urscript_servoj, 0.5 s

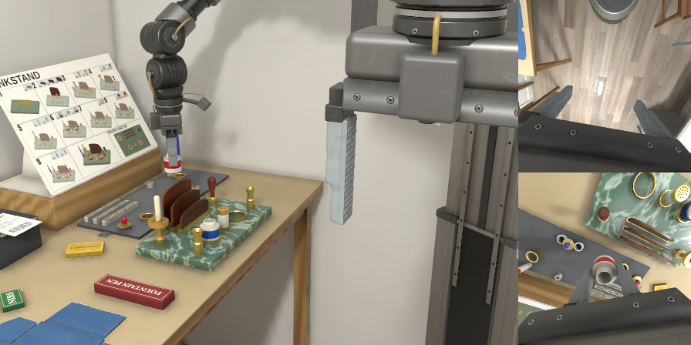R joints 44 88 -83 97 -52 -6 118, 286 -622 943, 0 0 -100, 35 94 0, 41. L joints 121 39 -127 85 -76 25 161, 569 395 1233, 0 0 -100, -50 87 0, 110. Torso joints 920. Base. Camera 858 633 1398, -52 -79 -34, -83 55 -1
servoj([0.7724, 1.5322, -1.4482, 1.6992, -0.9002, -0.1123, 2.0568]) # right
rq_move(159) # right
servoj([2.1142, 0.6891, -2.2106, 1.4867, -1.3293, 0.4342, 2.8074]) # left
rq_move(0) # left
set_torso([0.920])
set_base([0.000, 0.000, 0.0000])

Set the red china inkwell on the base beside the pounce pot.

servoj([0.6859, 1.5554, -1.4853, 2.1194, -0.8554, -0.3915, 2.2031]) # right
rq_move(180) # right
servoj([2.1137, 0.6880, -2.2106, 1.4855, -1.3290, 0.4346, 2.8070]) # left
set_base([0.000, 0.000, 0.0002])
